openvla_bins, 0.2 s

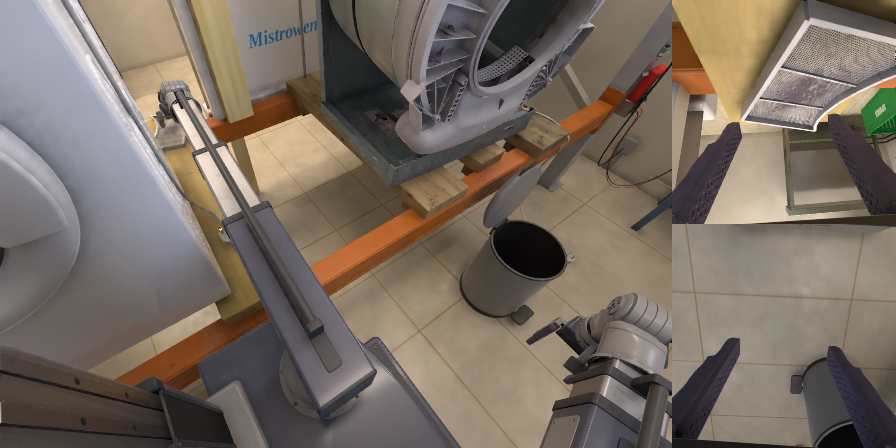R 455 286 649, 0 60 80, -52 -68 51, 80. L -547 -358 1042, -47 -1 88, -76 52 -40, 80. Camera 1245, 0 -60 -80

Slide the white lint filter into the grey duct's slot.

128 128 128 128 128 128 255 104 128 132 125 128 119 255
